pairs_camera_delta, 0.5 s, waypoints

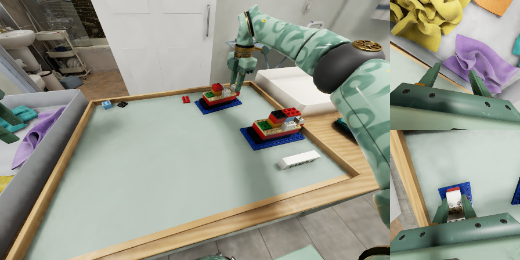R 174 -188 560, 0 69 72, 40 66 -64, 30. L -469 -3 332, 0 69 72, -62 -57 54, 69. Base. Head -14 46. Camera 352, 0 -69 -72

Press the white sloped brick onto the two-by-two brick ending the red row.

R: position x=+0 y=+8 z=+10 rotation rx=-0.5 ry=-0.3 rz=+0.3 grip=-10 | L: position x=+0 y=+0 z=+0 | base forward=+0 left=+0 turn_left=+0.0
